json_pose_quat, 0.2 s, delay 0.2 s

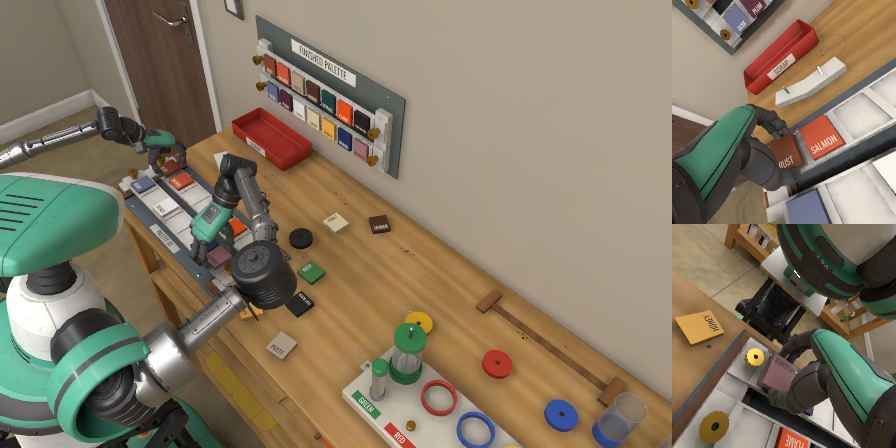R 407 38 60, -1 0 -100, -100 -3 1, 45, tips 15 18 124, 23 78 125, 6 78 125, -10 43 56, -22 41 51. L 489 387 59, 2 0 -100, -100 -1 -2, 46, tips 15 -16 124, 24 -76 125, 6 -76 125, -10 -42 56, -22 -42 51. Base. Camera 64 -754 1042, 46 51 -73, 74 -68 -1
{"right": {"position": [0.407, 0.038, 0.060], "rotation": [0.003, 0.719, -0.695, -0.002], "gripper": 0.045, "thumb": [0.015, 0.018, 0.124], "index": [0.023, 0.078, 0.125], "middle": [0.006, 0.078, 0.125], "ring": [-0.010, 0.043, 0.056], "little": [-0.022, 0.041, 0.051]}, "left": {"position": [0.489, 0.387, 0.059], "rotation": [0.005, -0.711, 0.704, -0.006], "gripper": 0.046, "thumb": [0.015, -0.016, 0.124], "index": [0.024, -0.076, 0.125], "middle": [0.006, -0.076, 0.125], "ring": [-0.010, -0.042, 0.056], "little": [-0.022, -0.042, 0.051]}, "base": [0.000, 0.000, 0.000]}

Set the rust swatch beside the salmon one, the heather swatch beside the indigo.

{"right": {"position": [0.407, 0.039, 0.052], "rotation": [0.003, 0.718, -0.696, -0.002], "gripper": 0.031, "thumb": [0.016, 0.023, 0.123], "index": [0.023, 0.075, 0.125], "middle": [0.006, 0.074, 0.124], "ring": [-0.011, 0.043, 0.055], "little": [-0.021, 0.041, 0.052]}, "left": {"position": [0.489, 0.387, 0.052], "rotation": [0.007, -0.712, 0.702, -0.008], "gripper": 0.032, "thumb": [0.015, -0.021, 0.124], "index": [0.023, -0.073, 0.125], "middle": [0.006, -0.073, 0.125], "ring": [-0.010, -0.043, 0.056], "little": [-0.022, -0.042, 0.050]}}
